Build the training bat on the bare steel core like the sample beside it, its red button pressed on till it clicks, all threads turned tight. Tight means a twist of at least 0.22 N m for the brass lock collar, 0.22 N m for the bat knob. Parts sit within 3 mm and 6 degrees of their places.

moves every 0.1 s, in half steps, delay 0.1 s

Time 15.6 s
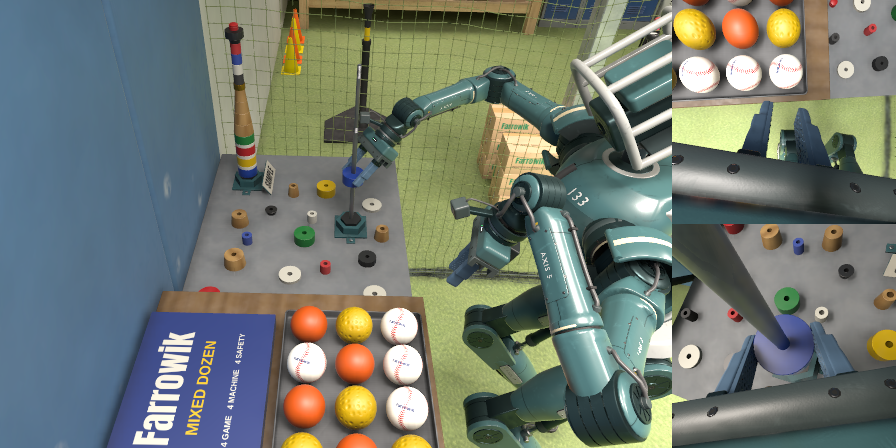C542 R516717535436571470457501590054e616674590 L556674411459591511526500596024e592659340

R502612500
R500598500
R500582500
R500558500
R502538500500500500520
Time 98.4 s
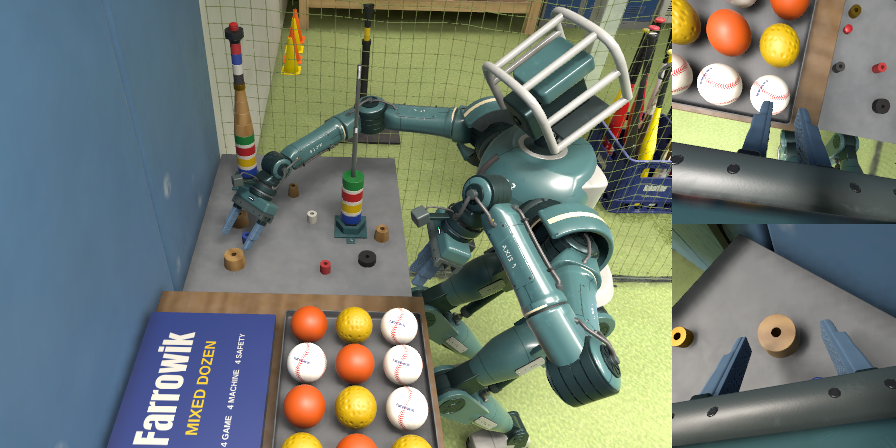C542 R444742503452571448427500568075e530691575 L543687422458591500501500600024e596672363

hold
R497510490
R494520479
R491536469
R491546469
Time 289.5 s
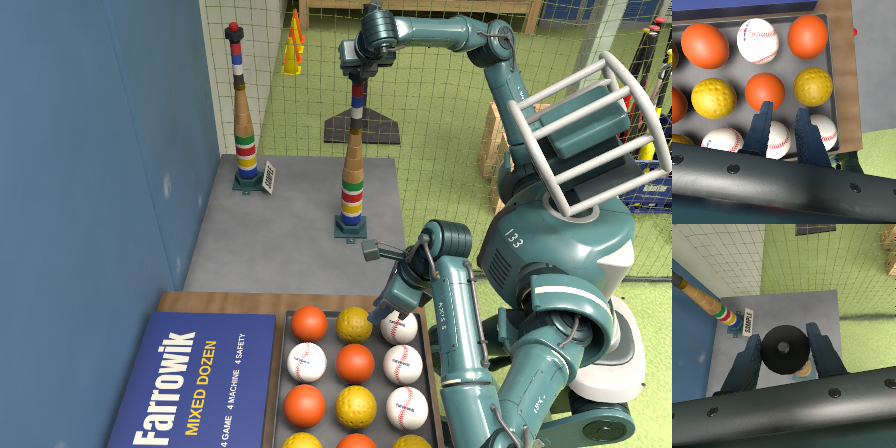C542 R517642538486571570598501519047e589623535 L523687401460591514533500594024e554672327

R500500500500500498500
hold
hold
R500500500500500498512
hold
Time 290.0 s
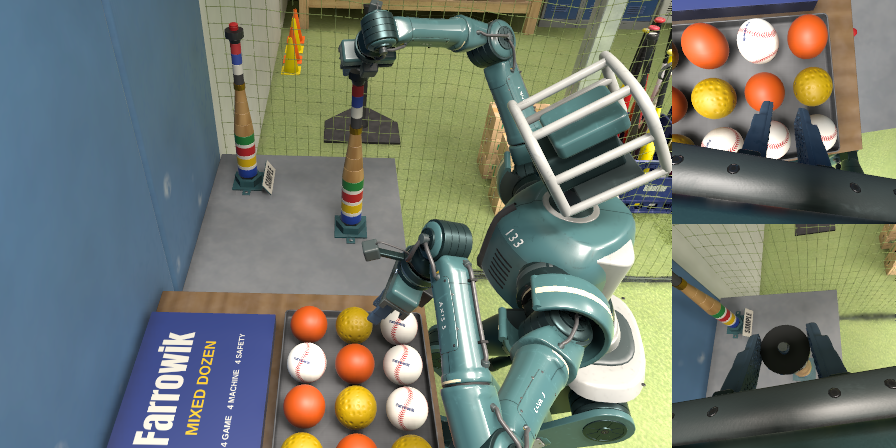C542 R517642538486571569598501518047e589623535 L523687401460591514533500594024e554672327

hold
R500500500500500500500
R500500500500496500500
R498500500500478500500
R496500500500456500500
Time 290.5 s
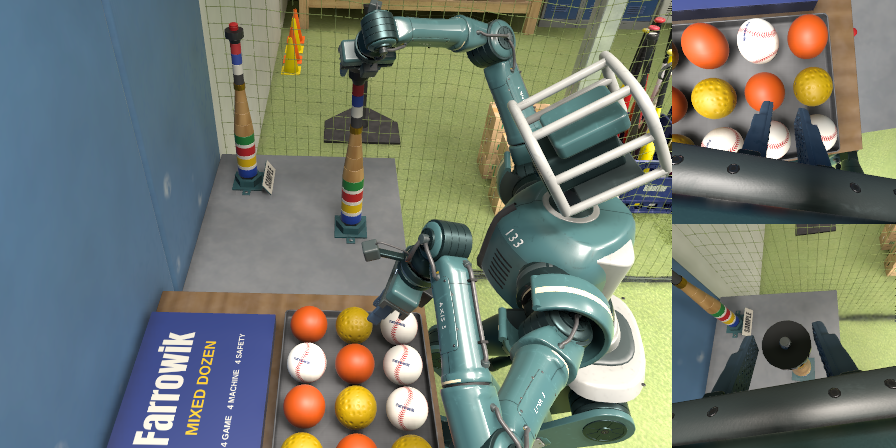C542 R517642538485571569598500521059e589623535 L523687401460591514533500594024e554672327

R494500499498430500500
R492500495498410500500
R493500493498402500500
R493498491500400500500e556560586
R495500491500400500500e547566575
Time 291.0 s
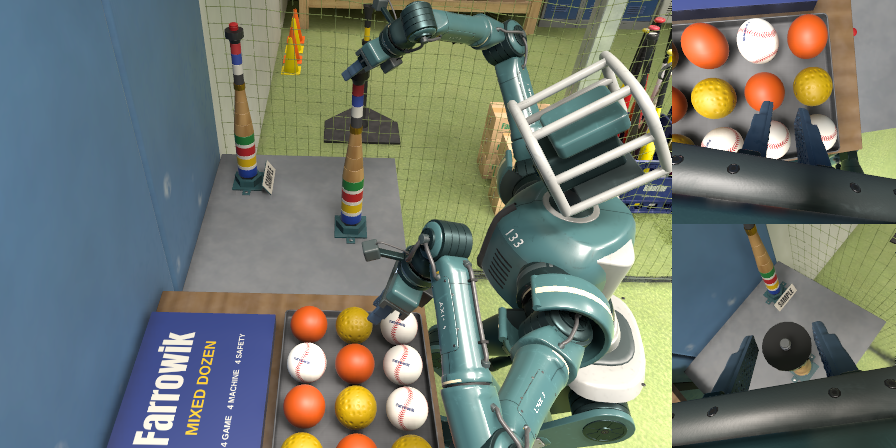C542 R516642537444571542560500580059e602630553 L523687401460591514533500594024e554672327

R497502492500400500500e534568564
R497502490500400500500
R499500490500400500500
R501500490500400500500
R503500492500400500500
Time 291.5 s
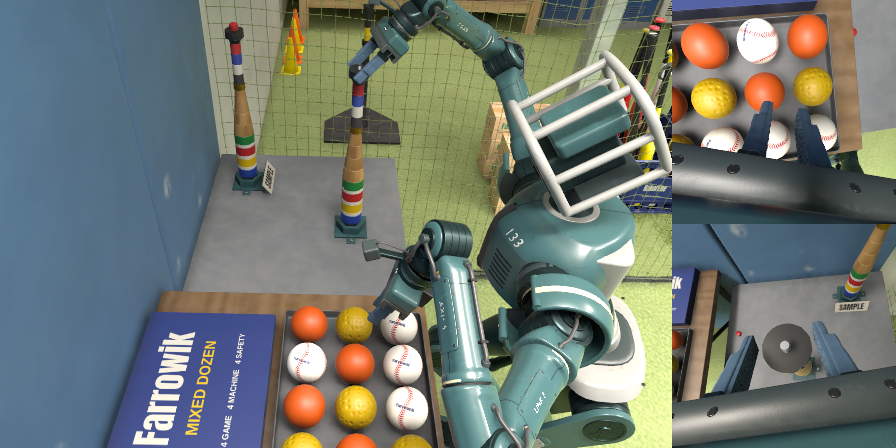C542 R515642535431571488483500599059e609646568 L523687401460591514533500594024e555672327

R505500490500400500500
R507500491500402500500
R507500493500418502500e436492474
R504500496500440502482
R502500498500488500500
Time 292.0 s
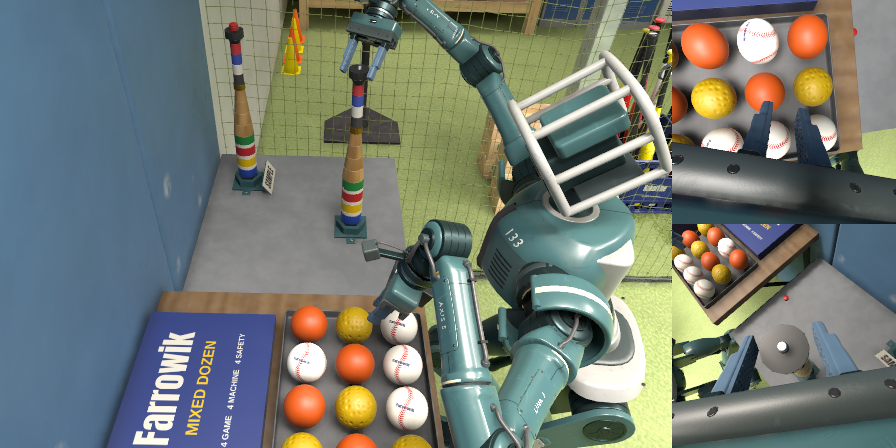C542 R517642533463571439415501552059e595650566 L523687401460591514533500594024e554672327

R496502502500532500500
R495502506502570500500
R493502507502590498500
R493504507502600500494e563488512
R495504510500600500500e548476499
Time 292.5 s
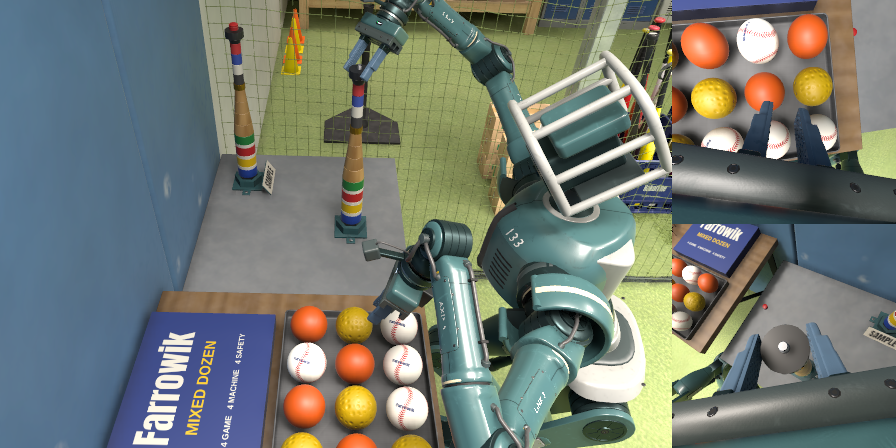C542 R516641534443571459442500582047e603650569 L523687401460591514533500594024e554672327

R497504510500600500500e528462485
R497504510500600498500e507448471
R499504510500600498500e490436457
R503504510500600498500e475430441
R503504508500602498500e463428426
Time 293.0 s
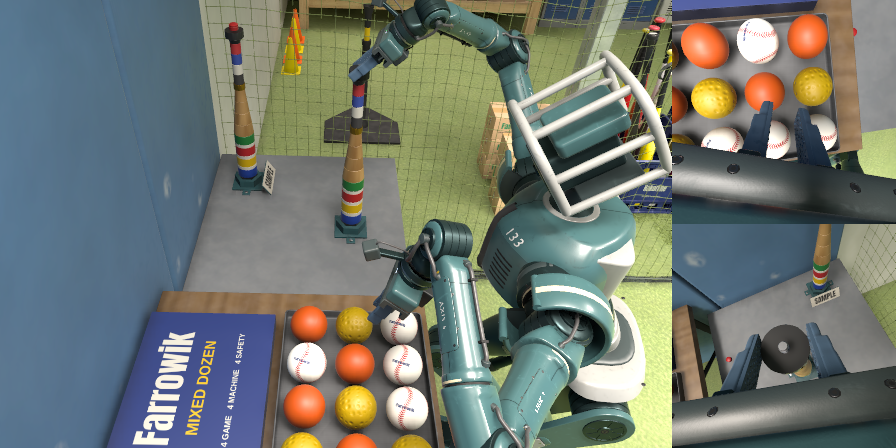C542 R515642537432571519528501596047e609640564 L523687401460591514533500594024e554672327

R505504509500602498500e450430415
R507504507500602498500e438440408
R508504505500598498500e432456407
R508504501502582498500
R506504501502564498500
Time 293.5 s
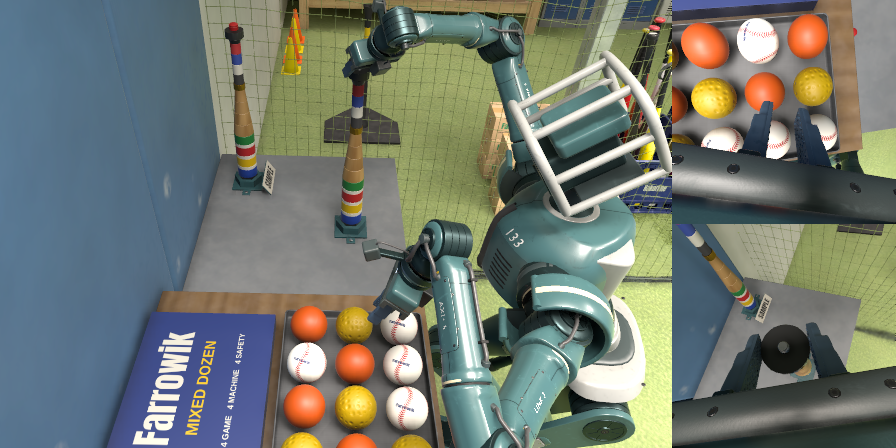C542 R517642538472571564592501540047e596624543 L523687401460591514533500594024e554672327

R504504500500536498500
R502504498500514498500
R500504498
hold
R498504500500500498512
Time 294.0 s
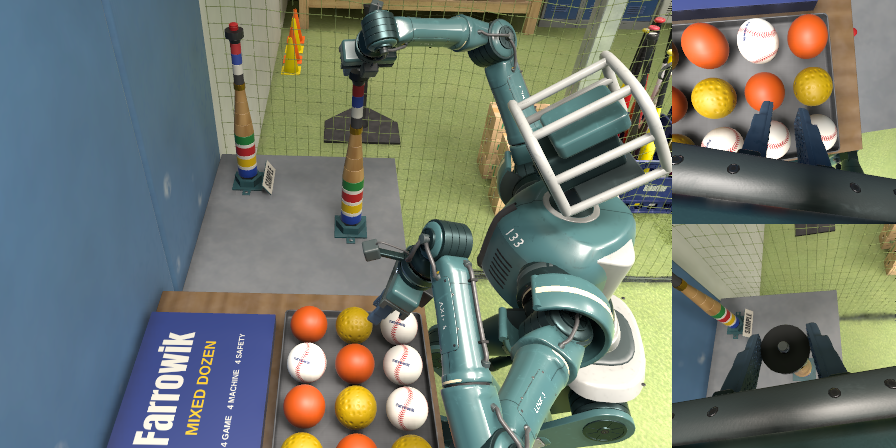C542 R518642538486570570598501518047e589622535 L523687401460591514533500594024e554672327

hold
hold
hold
R500498500498496500500
R498498500498478500500
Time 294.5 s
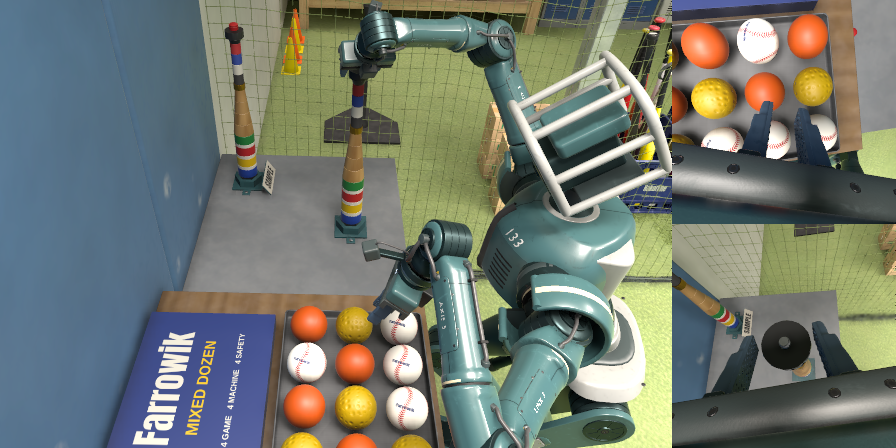C542 R517642538487570570598500518059e589622535 L523687401460591514533500594024e554672327

R496500500500454500500
R494500497500428500500
R492500495500410500500
R493498493498402500500
R493498491498400500500e556560584
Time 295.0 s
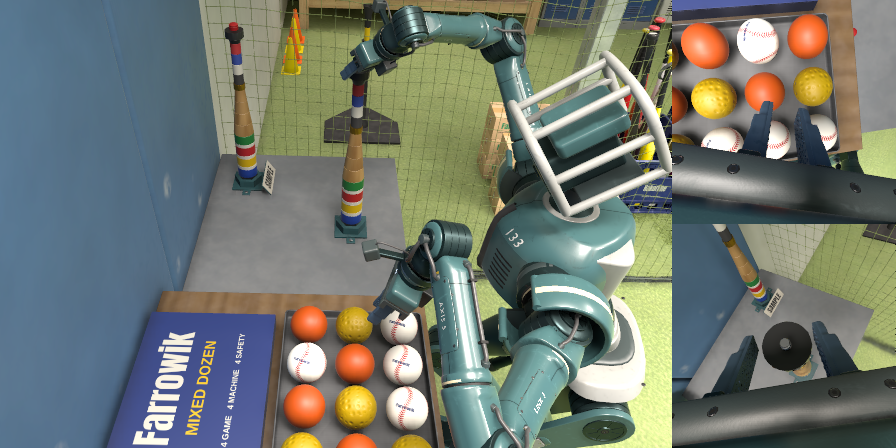C542 R516642538452571552573500568059e599626548 L523687401460591514533500594024e555672327

R495500491500400498500e545566575
R497502490500400500500e532568563
R497502490500400500500
R499500490500402500500
R501500490500400500500
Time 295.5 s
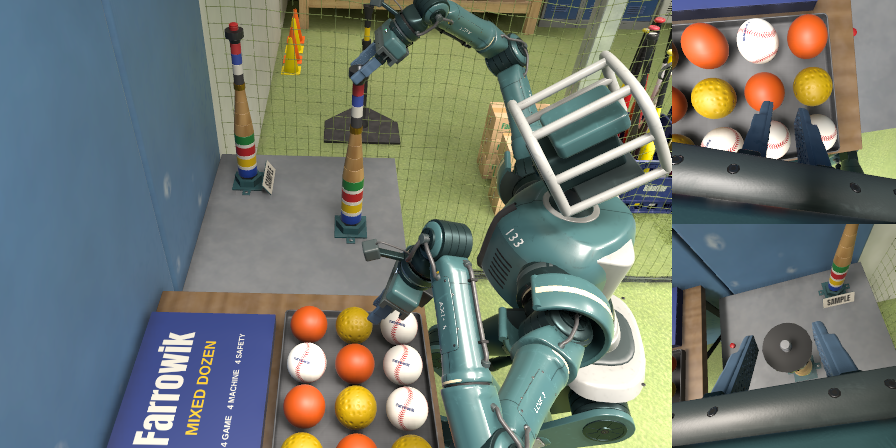C542 R515642535430571495493500600059e609643567 L523687401460591514533500594024e555672327

R503500492500398500500
R505500492500398500500
R507500491500402502500
R507500493500418502500e438492474
R504500496500440502482
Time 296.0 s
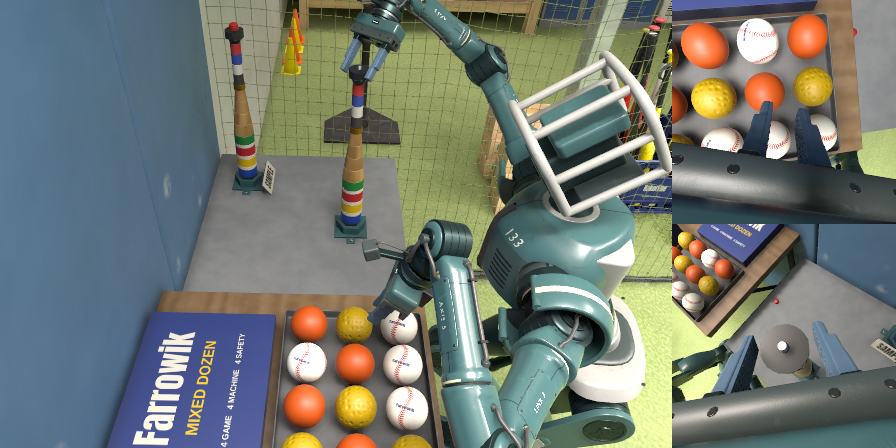C542 R516642533459571442418501558059e599651568 L523687401460591514533500594024e554672327

R500500498502486500500
R498502502502532500500
R495502506502570500500
R493502507500592500500
R493502507500600500500
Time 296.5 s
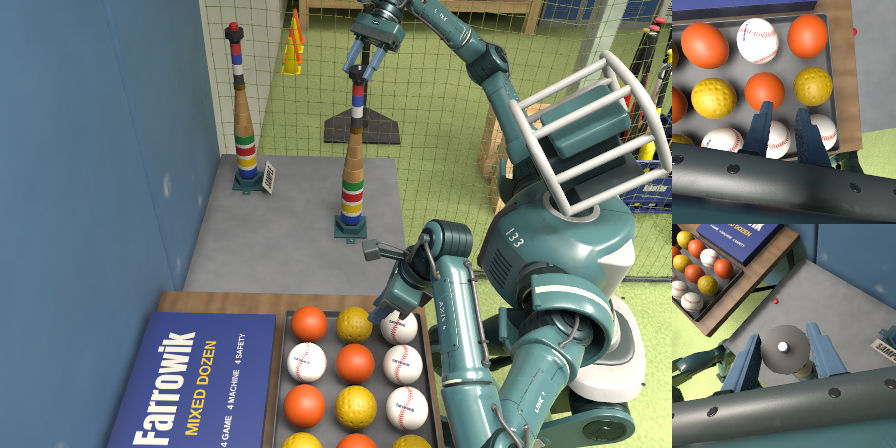C542 R516642534451571450429500570047e599650568 L523687401460591514533500594024e555672327

R495502510500600500493e548476499
R497502510500600500504e530458483
R499502510500600498500e509446469
R501502510500600498500e490436455
R503502508500600498500e476428439
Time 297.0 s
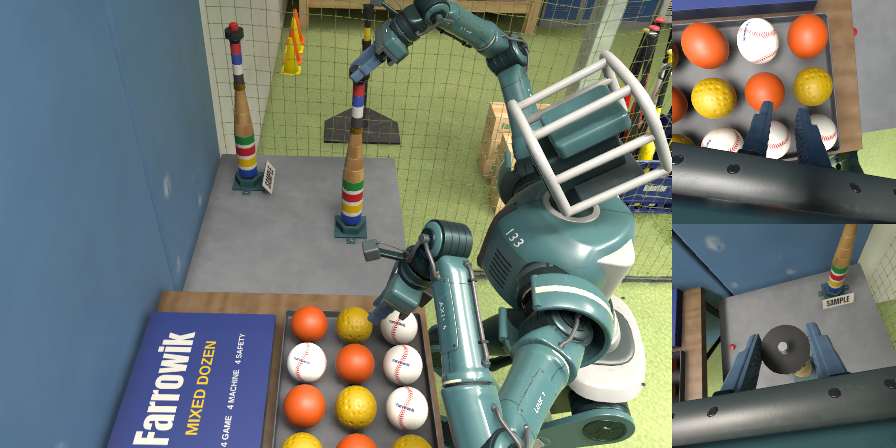C542 R515642536430571507511500599047e610643567 L523687401460591514533500594024e554672327

R505502509500602498500e463426426
R505502509500602498500e450430413
R507502507500602500500e439440406
R510502505500598500500e433454405
R508502501502584500500
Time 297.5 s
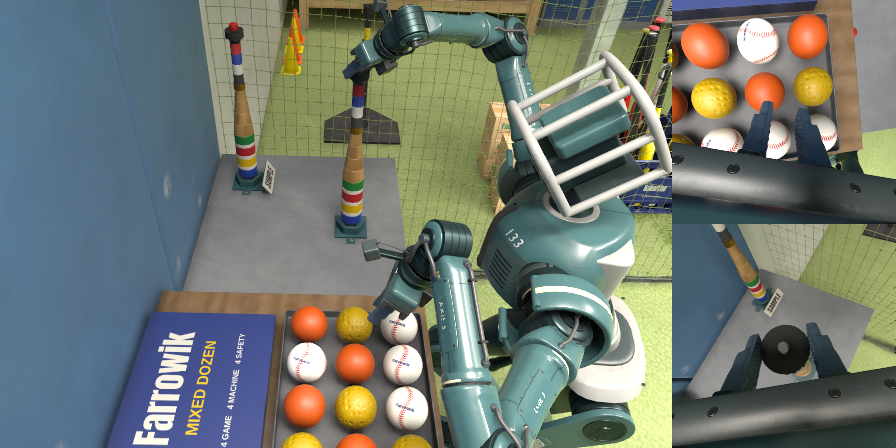C542 R516642538457571556579501561047e600626548 L523687401460591514533500594024e554672327

R506500499502564500500
R504500498500536500500
hold
hold
hold
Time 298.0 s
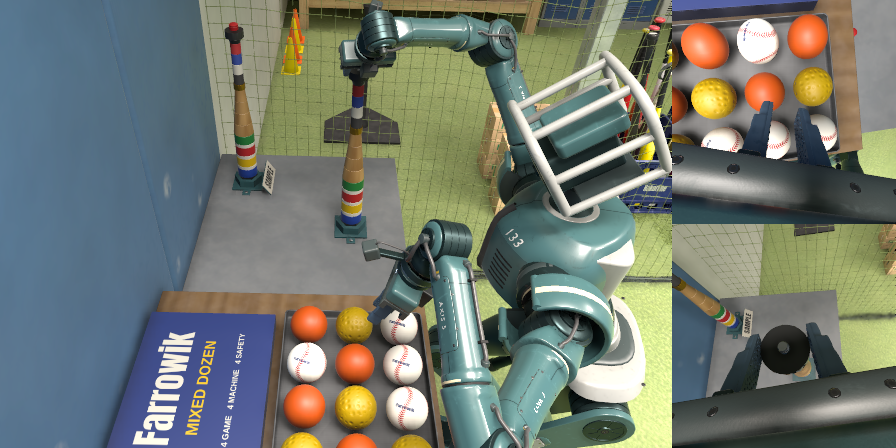C542 R518642539487571570598501518047e589622535 L523687401460591514533500594024e554672327

R498500498500500498512
hold
hold
hold
R500502500500496500500
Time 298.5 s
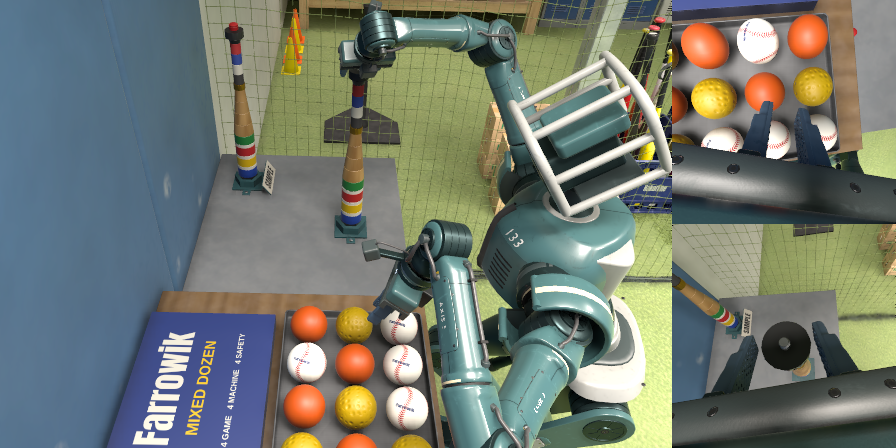C542 R518642538487570570598500518059e589622534 L523687401460591514533500594024e554672327

R498500500500476500500
R496500500498454500500
R494498501498430500500
R492500497498412500500
R493500493500400500500
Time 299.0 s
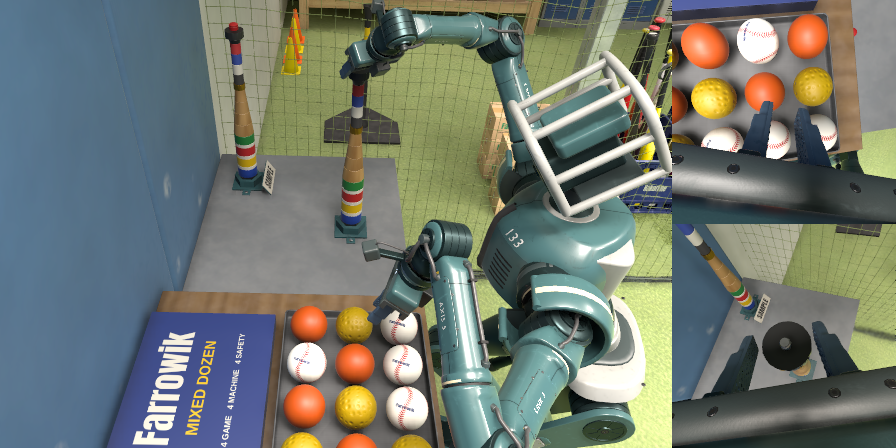C542 R516642538462571560584500554059e596624543 L523687401460591514533500594024e554672327

R493500491500400500500e558562588
R493500491500400500500e547568577
R495500489498400500500e532570565
R499502490498400500500e517568554
R501502492500400500500e502558538
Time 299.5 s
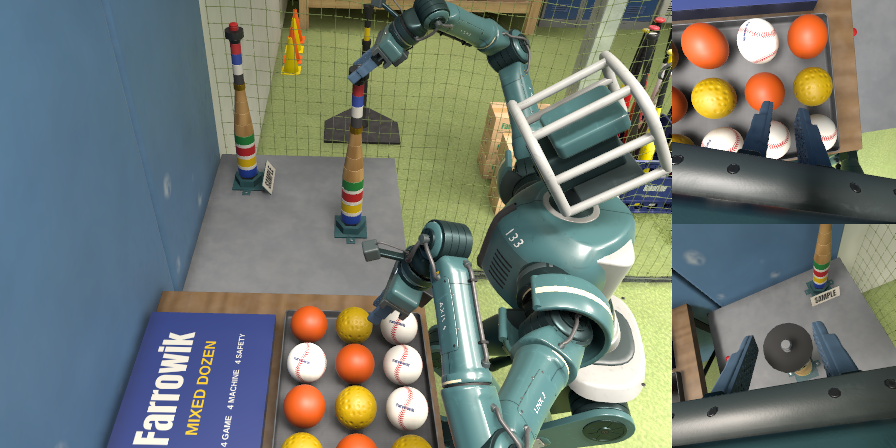C542 R515642536430571507510501599059e609639564 L523687401460591514533500594024e554672327

R501500490500400500500
R503500490500400500500
R505500490500398500500
R507500493500402502500
R505500492500418502500
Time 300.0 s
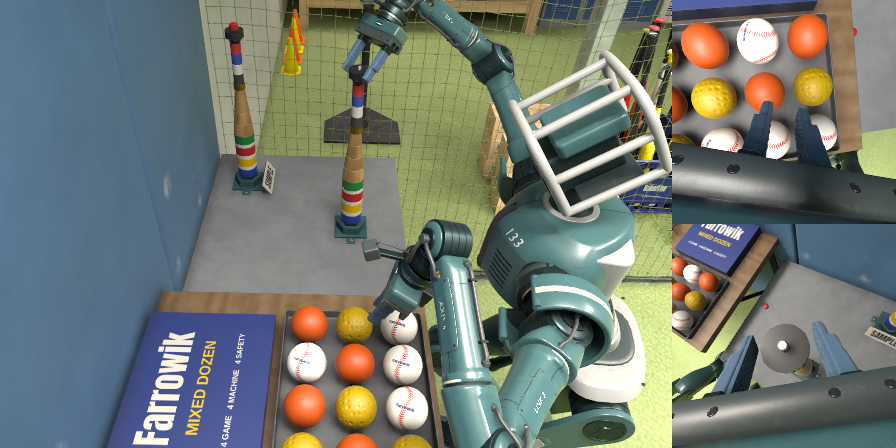C542 R516642534451571449429501570059e603650569 L523687401460591514533500594024e555672327

R505500494500440502482
R502500498502488500500
R498502502502532500500e537498514
R495502506502570500500
R493502507500590500500
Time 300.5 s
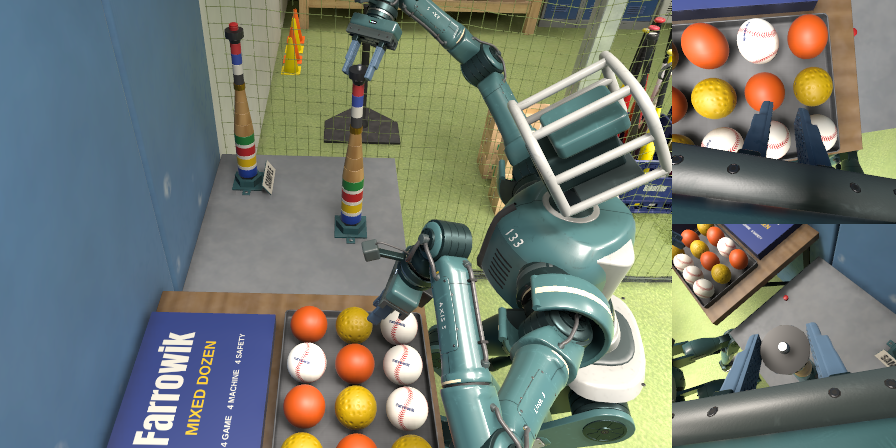C542 R516642533460571442418500557047e596650566 L523687401460591514533500594024e554672327

R493502509500600500493
R495502510502602500504
R497504510502602500500e530460485
R499504510500600500500e513444469
R501504510500600498500e490436455
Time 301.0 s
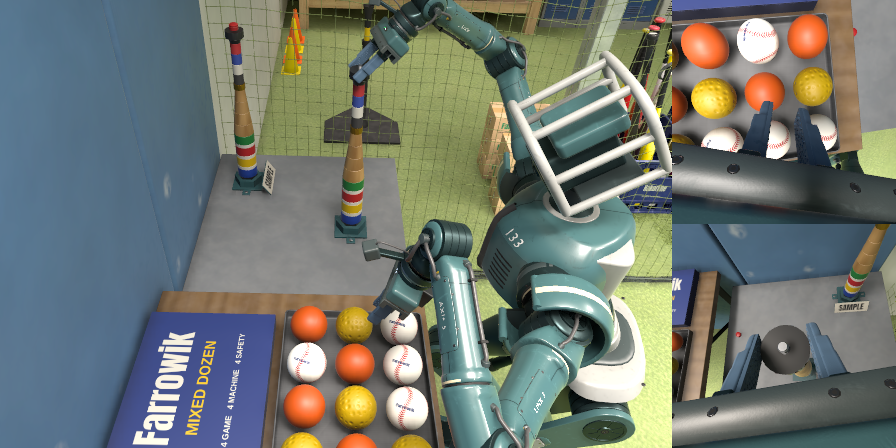C542 R515642535430571488484500599047e610646568 L523687401460591514533500594024e554672327

R501504510500602498500e463440446
R503504508500602498500
R505502509500600498500
R507502507502602498500e443436406
R508502505502600498500e439446400
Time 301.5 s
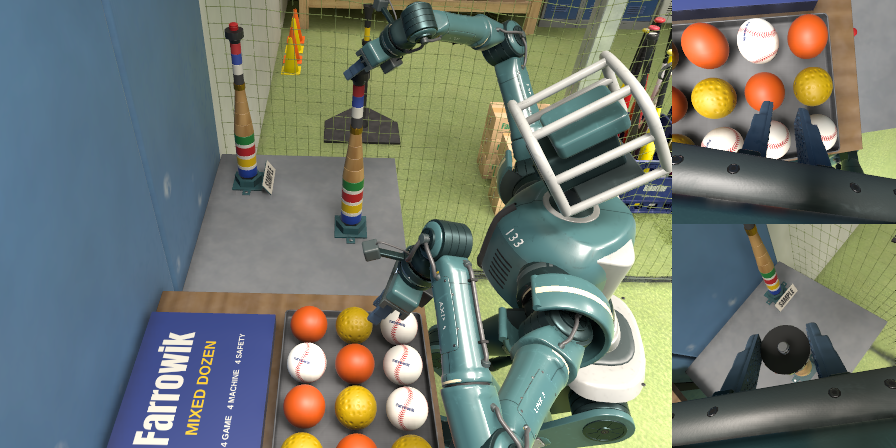C542 R516642538452571551573501568047e602630554 L523687401460591514533500594024e554672327

R508502501502582498500e444468414
R506502501502562498500
R504502500500536498500
hold
hold
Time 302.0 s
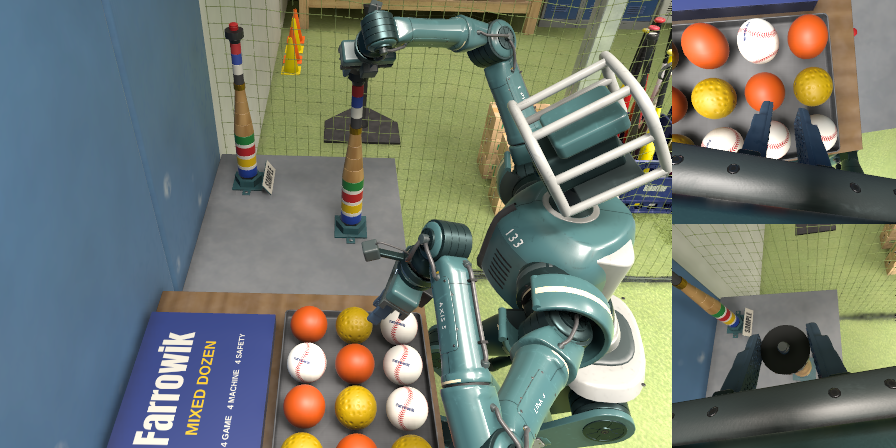C542 R517642538486571569598501519047e589623535 L523687401460591514533500594024e554672327

R500502500500500498512
hold
hold
hold
R500498500500496500500
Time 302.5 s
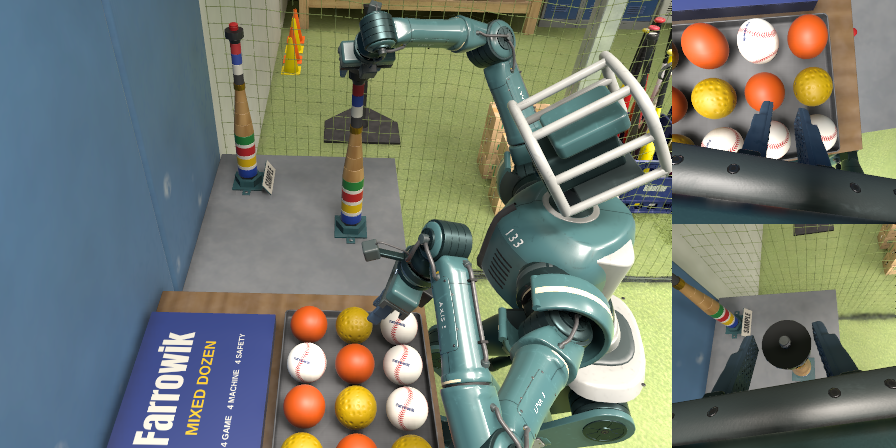C542 R517643538487571570598500518059e589623535 L523687401460591514533500594024e554672327

R498500500500476500500
R496500500500454500500
R494498499498430500500
R492498495498410500500
R493500493500402500500
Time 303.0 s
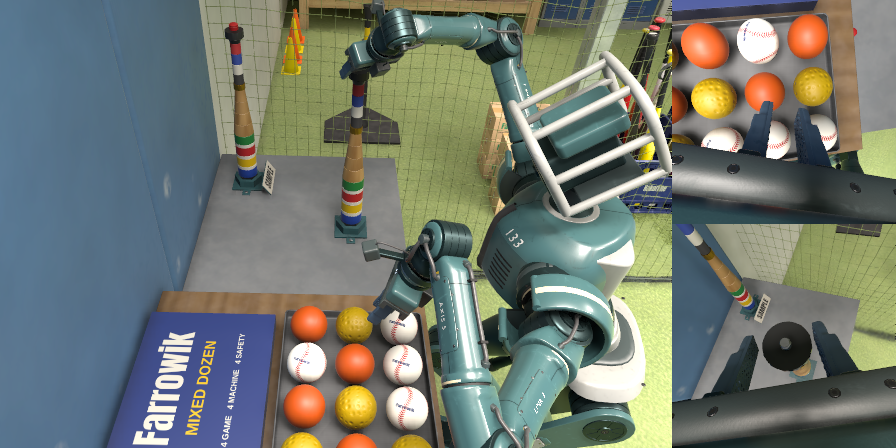C542 R516642538462571559584500554059e595624543 L523687401460591514533500594024e554672327

R495500491500400500500e558560586
R493500491498400500500e547566577
R495500489498400500500e532570565
R497502490500400500500e517568552
R501502490500400500500e503558536
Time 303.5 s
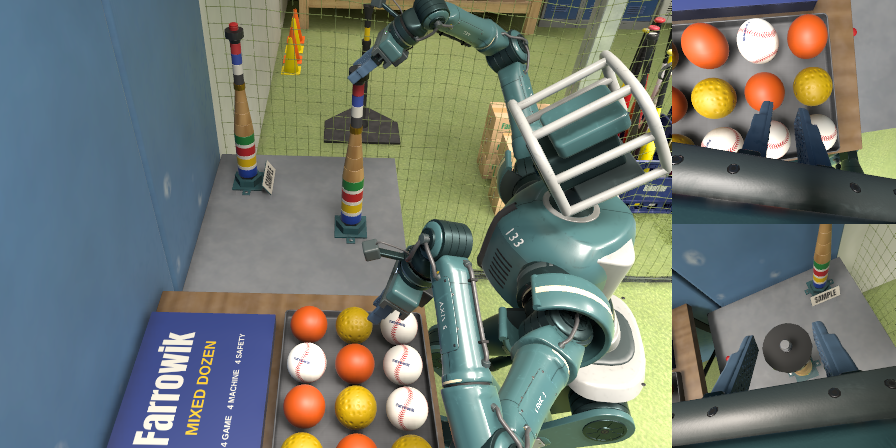C542 R515642536430571507510501599059e608640564 L523687401460591514533500594024e555672327

R503500490500400500500e486544523
R503500490500398500500e467530509
R503500490500398500500
R505500492500402502500
R507500493500418502500
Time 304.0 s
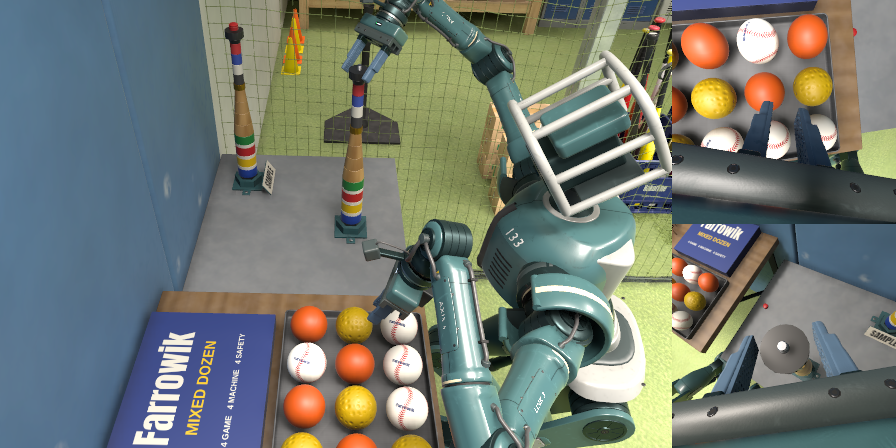C542 R516642534447571454435501576059e603650569 L523687401460591514533500594024e554672327

R507500495500440502482
R502500498500486500500
R498500502502534500500
R495500506502570500500e568500527
R493500507502590500500
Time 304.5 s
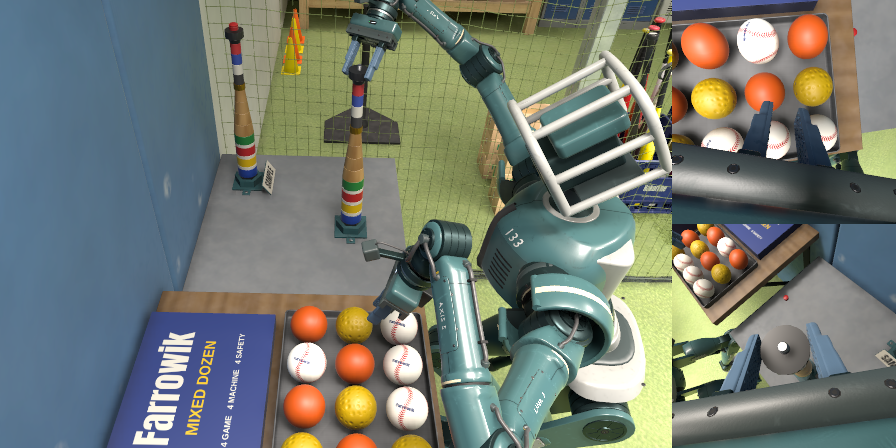C542 R516642533459571442418501558047e595650567 L523687401460591514533500594024e554672327

R493502509502600500500
R495502510502602500493
R497502510502600500504
R499502510502600500500e511448471
R501502510502602500500e496434453
